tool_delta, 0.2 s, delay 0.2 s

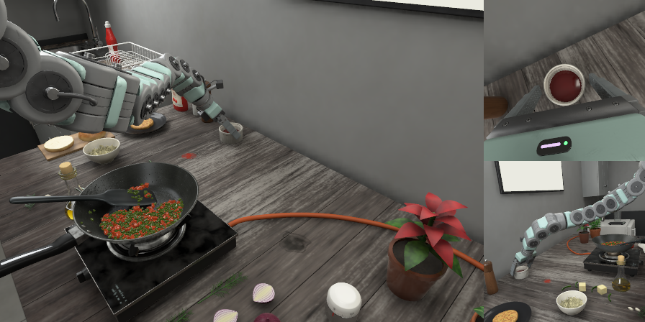R -59 563 1077, 51 82 27, 47 0 -88, 110. Base. Camera 608, -1 55 84, 100 2 0

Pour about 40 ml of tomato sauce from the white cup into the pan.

R502500528501500500500
